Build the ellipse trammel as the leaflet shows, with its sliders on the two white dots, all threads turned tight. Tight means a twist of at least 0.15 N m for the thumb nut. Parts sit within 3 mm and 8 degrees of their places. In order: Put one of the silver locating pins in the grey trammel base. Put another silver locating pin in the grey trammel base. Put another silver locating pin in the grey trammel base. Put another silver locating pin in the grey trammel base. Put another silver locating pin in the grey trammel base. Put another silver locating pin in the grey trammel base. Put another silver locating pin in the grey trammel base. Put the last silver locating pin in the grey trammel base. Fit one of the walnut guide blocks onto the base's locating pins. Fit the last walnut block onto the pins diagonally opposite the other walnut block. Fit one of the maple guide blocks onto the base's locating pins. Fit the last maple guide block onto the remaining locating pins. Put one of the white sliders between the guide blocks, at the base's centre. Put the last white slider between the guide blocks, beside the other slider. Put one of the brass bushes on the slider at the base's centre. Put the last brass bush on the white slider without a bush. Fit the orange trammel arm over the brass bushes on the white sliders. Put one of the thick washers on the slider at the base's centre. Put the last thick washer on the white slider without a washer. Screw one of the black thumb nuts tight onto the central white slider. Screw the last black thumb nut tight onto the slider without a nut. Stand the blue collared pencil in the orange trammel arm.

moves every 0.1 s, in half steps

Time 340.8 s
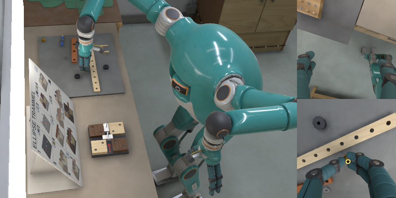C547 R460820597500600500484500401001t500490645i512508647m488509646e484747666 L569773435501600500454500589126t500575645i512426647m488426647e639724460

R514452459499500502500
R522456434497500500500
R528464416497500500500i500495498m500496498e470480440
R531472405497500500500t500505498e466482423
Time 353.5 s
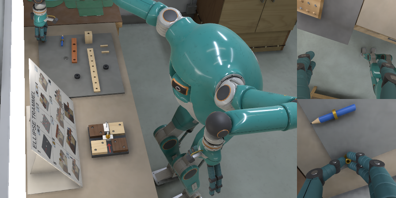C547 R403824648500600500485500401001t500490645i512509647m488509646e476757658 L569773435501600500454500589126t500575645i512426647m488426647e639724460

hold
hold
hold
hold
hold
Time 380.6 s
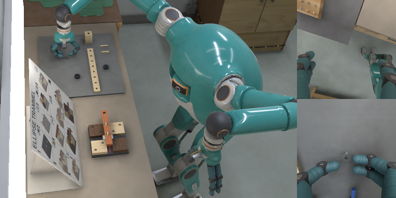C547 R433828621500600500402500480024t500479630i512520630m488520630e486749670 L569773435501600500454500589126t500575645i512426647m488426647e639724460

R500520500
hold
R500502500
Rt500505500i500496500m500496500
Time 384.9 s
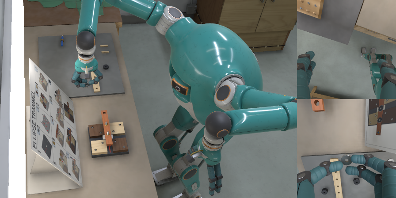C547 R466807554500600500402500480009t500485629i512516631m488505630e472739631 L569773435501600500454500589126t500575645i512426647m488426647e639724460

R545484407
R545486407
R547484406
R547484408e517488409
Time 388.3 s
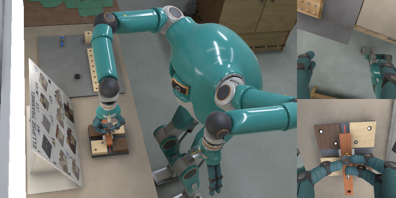C547 R490816505500600500402500480008t500485630i512516631m488504630e481745579 L569773435501600500454500589126t500575645i512426647m488426647e639723460

R502506501
R499506502
R499506502
R500506500
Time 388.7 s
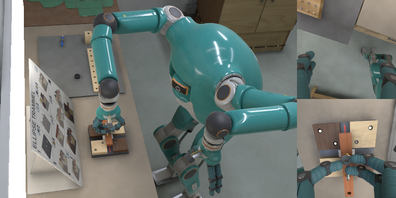C547 R490817505500600500402500480008t500485630i512516631m488504630e481746579 L569773435501600500454500589126t500575645i512426647m488426647e639723460

R500506500
hold
hold
hold
hold
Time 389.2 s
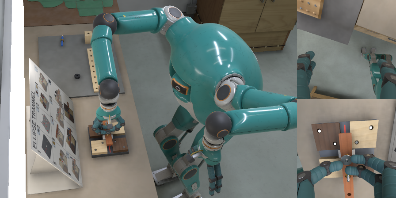C547 R490818505500600500402500480008t500485630i512516631m488504630e481746579 L569773435501600500454500589126t500575645i512426647m488426647e639723460

hold
R500506500
R500510500
R501512498
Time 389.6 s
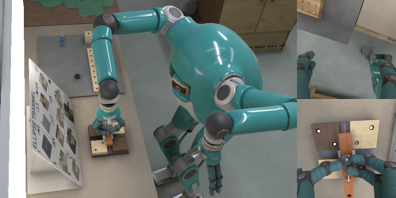C547 R490819505500600500402500480008t500485630i512516631m488504630e481747579 L569773435501600500454500589126t500575645i512426647m488426647e639723460

R501510498
R500506500t500501500i500499500
Rt500499500i500501500m500501500
Rt500497500i500502500m500503500
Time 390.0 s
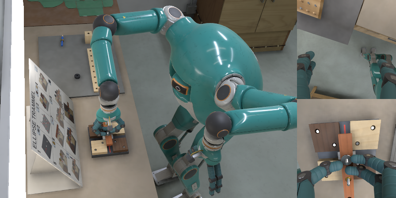C547 R490820505500600500402500480008t500484630i512516631m488504630e481747578 L569773435501600500454500589126t500575645i512426647m488426647e639723460

R500502500t500496500i500504500m500504500
Rt500495500i500505500m500505500
Ri500507500m500512501
Rt500499500i500506500
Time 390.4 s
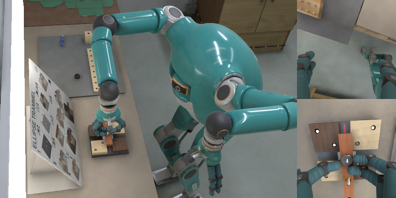C547 R490820505500600500402500480019t500480630i512521631m488510630e481747578 L569773435501600500454500589126t500575645i512426647m488426647e639723460

Ri500501500
Ri500497500m500505501
Ri500496500m500504501
hold
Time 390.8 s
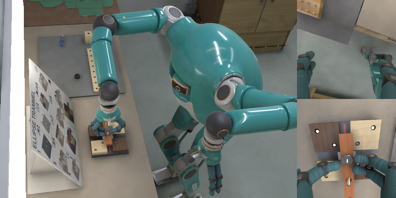C547 R490820505500600500402500480022t500480630i512521631m488518630e481747578 L569773435501600500454500589126t500575645i512426647m488426647e639723460

hold
R500482500t500499500m500503501
R499464504500502500500m500501500
R496454523500508500500e497464521
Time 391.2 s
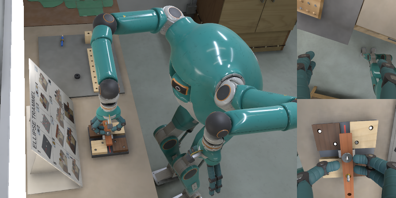C547 R490816505500600500402500481024t500479630i512519631m488521631e481746579 L569773435501600500454500589126t500575645i512426647m488426647e639723460

R492456546500514500500i500501500m500499500
R486468572500520500500
R482486592500522500500
R480498604501524498500
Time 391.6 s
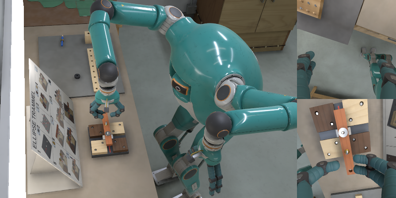C547 R487810520499600499400499494024t500479630i512520631m488520631e476738594 L569773435501600500454500589126t500575645i512426647m488426647e639724460

R481502605501524498500e479484598
R481504605501524498500e486486599
R481504605503524500500e492488601
R480504607503524500500
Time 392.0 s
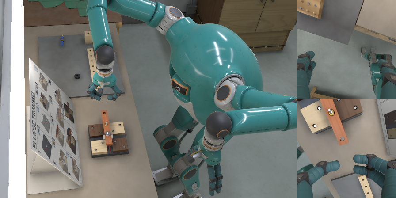C547 R483810544500600499401500513024t500479630i512520631m488520631e473735617 L569773435500600500454500589126t500575645i512426647m488426647e639724460

R481504605500524500500
R480506604500524500500
R477504604501522498500
R468506599501522498500
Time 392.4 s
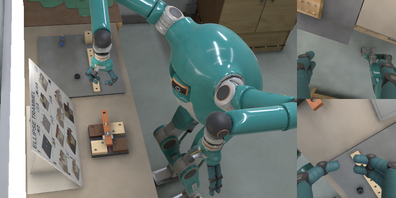C547 R479811567500600499405500531024t500479630i512520631m488520631e475737641 L569773435500600500454500589126t500575645i512426647m488426647e639724460

R454506587501524498500e528508584
R429508555503524500500
R408506518502524501500
R400508488500524500500
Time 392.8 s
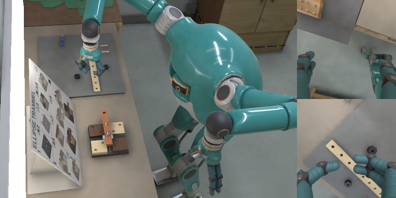C547 R464813580500600499412501548024t500479630i512520631m488520631e478739652 L569773435500600500454500589126t500575645i512426647m488426647e639724460

R400506467500524500500
R402506458500524500500e474506433
R402508455500524500500
R406512456500522503500
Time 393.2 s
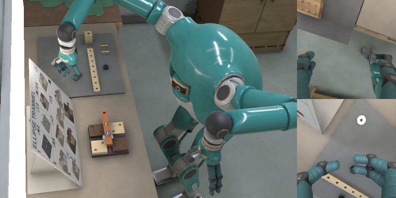C547 R442814572501600499422502563024t500479630i512520631m488520631e473742639 L569773435501600500454500589126t500575645i512426647m488426647e639723460

R412518459500522503500
R428530467499520502500
R450540475499516502500
R472540487
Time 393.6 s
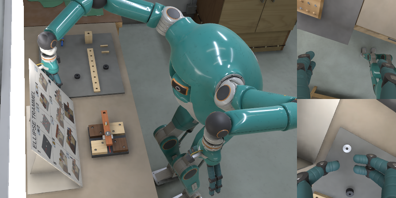C547 R427819566501600499432501573024t500479630i512520631m488520631e469748626 L569773435501600500454500589126t500575645i512426647m488426647e639724460

R490534494499504502500e495512488
R498520499
hold
hold
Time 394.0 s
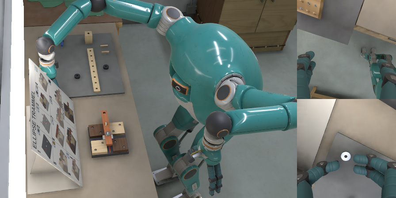C547 R425825565501600499434501575024t500479630i512520631m488520631e468750624 L569773435501600500454500589126t500575645i512426647m488426647e639723460

R500500500
hold
hold
R501512498
R501522498
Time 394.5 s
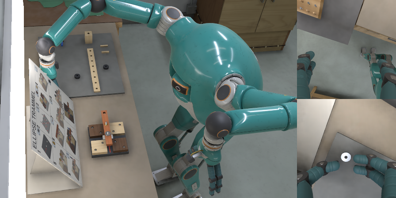C547 R425827565500600499434501575024t500479630i512520631m488520631e468751624 L569773435501600500454500589126t500575645i512426647m488426647e639723460

R501524498
R500518500
R500510500
hold
Rt500504500i500496500m500496500
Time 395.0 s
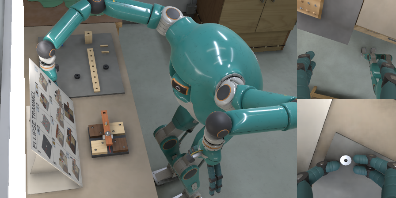C547 R425830565500600499434501575024t500479630i512520630m488520630e468753624 L569773435501600500454500589126t500575645i512426647m488426647e639723460

Rt500505500i500495500m500495500
hold
Rt500503500i500495500m500495500
Rt500503500i500495500m500495500
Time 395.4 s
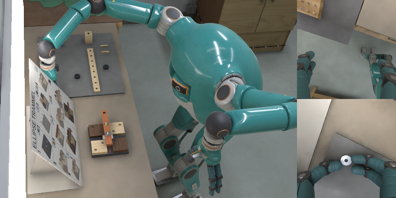C547 R425830565500600499434501575015t500484630i512516630m488516630e468753624 L569773435501600500454500589126t500575645i512426647m488426647e639723460

Rt500503500i500495500m500495500
Rt500498499i500501500m500495500
Rt500498499i500500499m500495500
Rm500495500
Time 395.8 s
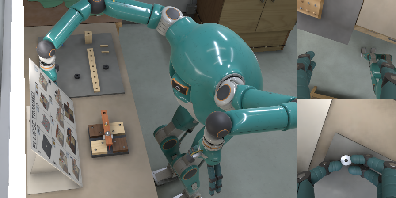C547 R425830565500600499434501575012t500483629i512515630m488510630e468753624 L569773435501600500454500589126t500575645i512426647m488426647e639723460

Rm500495500
Rm500495500
Rt500503499i500499500m500500499
Rt500505498i500497499m500500499
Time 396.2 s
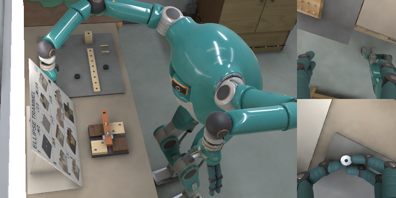C547 R425830565500600499434501575010t500483629i512516630m488506630e468753624 L569773435501600500454500589126t500575645i512426647m488426647e639723460

Rm500500499
hold
Rt500503499
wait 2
R500498500i500496499
R500492500
R500488500
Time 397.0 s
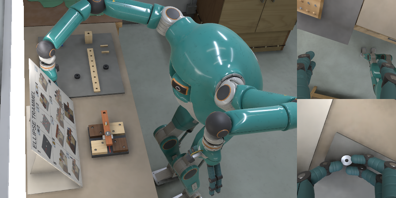C547 R425829565500600499434501575009t500485629i512516631m488506629e468752624 L569773435501600500454500589126t500575645i512426647m488426647e639723460

R500484500
R504472501500496500500
R513458506500492500500
R535454517502486501500
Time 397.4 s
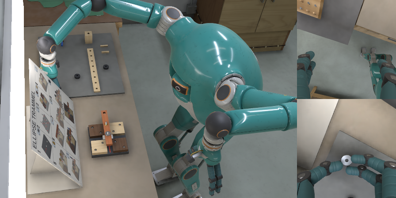C547 R426823565500600499432501573009t500485629i512516631m488506629e469749626 L569773435501600500454500589126t500575645i512426647m488426647e639723460

R559456527500480500500e517458554
R578466535500478500500
R591474538501476498500
R594478541501474498500
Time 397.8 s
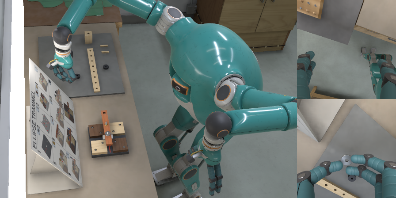C547 R443815572500600499421501561009t500485629i512516631m488506629e473742640 L569773435501600500454500589126t500575645i512426647m488426647e639724460

R594482541501474498500
R597482538501476498500
R595482531500476497500e526484549
R593478506498474499500
